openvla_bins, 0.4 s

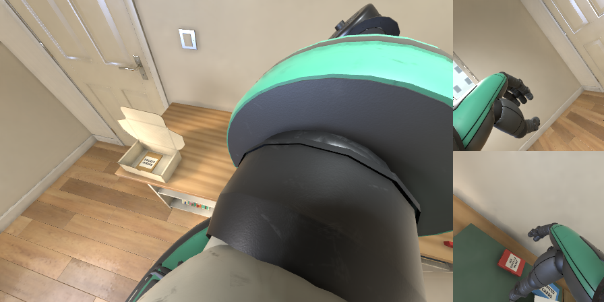R 238 -220 857, 0 59 81, 19 -79 58, 96, tips 15 -12 123, 24 106 124, 6 106 125, -10 40 66, -21 39 60. L -575 283 334, -49 13 86, 57 79 20, 34, tips 15 -22 124, 21 -71 125, 4 -72 125, -12 -72 122, -27 -74 109. Base. Head -58 52. Camera 1459, 1 -61 -79

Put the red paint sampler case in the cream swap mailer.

129 133 145 128 128 128 231 128 137 129 128 117 129 128 120 128 128 128 128 128 128 128 128 128 128 128 128 128 91 128 128 128 128 128 128 128 128 128 128 128 128 128 128 128 128 128 128 128 128
